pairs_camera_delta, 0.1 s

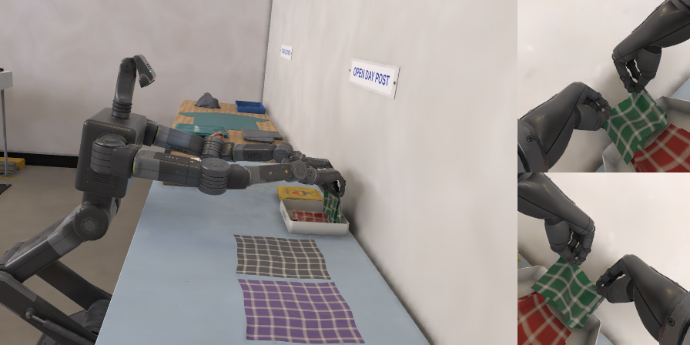R 285 73 1751, 47 74 48, 77 -61 20, 0, tips 15 41 125, 22 54 127, 3 57 125, -13 47 122, -28 49 109. L 276 47 1837, 50 86 10, -82 44 36, 0, tips 18 -48 122, 23 -58 126, 4 -50 123, -13 -48 121, -28 -50 109. Base. Camera 674, 10 -96 -28

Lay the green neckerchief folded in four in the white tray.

R: position x=-18 y=+17 z=+2 rotation rx=-0.3 ry=-0.9 rz=+2.9 grip=+1 thumb thumb_x=+4 thumb_y=+33 thumb_z=-16 index index_x=-3 index_y=-22 index_z=-10 middle middle_x=+1 middle_y=-9 middle_z=-4 ring ring_x=+0 ring_y=+0 ring_z=+0 little little_x=+0 little_y=+0 little_z=+0 | L: position x=-18 y=+17 z=+4 rotation rx=-0.3 ry=-0.9 rz=+2.9 thumb thumb_x=+1 thumb_y=-21 thumb_z=-11 index index_x=-4 index_y=+20 index_z=-9 middle middle_x=+1 middle_y=+4 middle_z=-2 ring ring_x=+0 ring_y=+0 ring_z=+0 little little_x=+0 little_y=+0 little_z=+0
